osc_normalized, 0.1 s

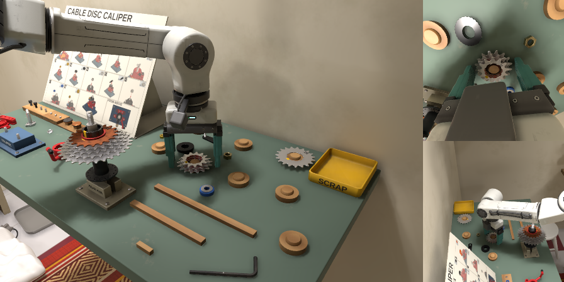R 755 146 20, 0 0 -100, 71 -71 0, 84. Base. Camera 363 -317 395, 60 63 -48, 71 -70 -2

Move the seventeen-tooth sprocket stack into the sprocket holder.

[0.000, 0.000, 0.000, 0.000, 0.000, 0.000, -0.84, 0.000, 0.000, 0.000]
